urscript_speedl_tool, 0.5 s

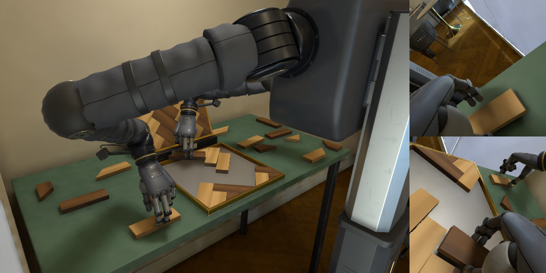R -51 491 998, 0 100 0, -13 0 -99, 39, tips 15 19 124, 23 73 125, 7 73 125, -10 42 56, -22 42 51. L -129 501 650, 0 100 1, -61 -1 79, 51, tips 15 -14 124, 24 -79 125, 6 -80 126, -10 -40 66, -21 -39 60. Base. Camera 1339, 0 39 92, 100 -1 0

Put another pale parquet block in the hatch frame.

speedl(in_tool([0.000, 0.001, 0.015, -0.01, 0.01, 0.00]), a=5) # right
rq_move(189) # right
set_thumb([0.000, 0.000, 0.000]) # right
set_index([0.000, 0.000, 0.000]) # right
set_middle([0.000, 0.000, 0.000]) # right
set_ring([0.000, 0.000, 0.000]) # right
set_little([0.000, 0.000, 0.000]) # right
speedl(in_tool([0.002, -0.001, 0.027, 0.00, 0.00, 0.02]), a=5) # left
rq_move(153) # left
set_thumb([0.000, -0.015, 0.000]) # left
set_index([0.000, 0.016, 0.000]) # left
set_middle([0.000, 0.018, 0.000]) # left
set_ring([0.000, 0.000, 0.000]) # left
set_little([0.000, 0.000, 0.000]) # left
set_base([0.000, 0.000, 0.000])
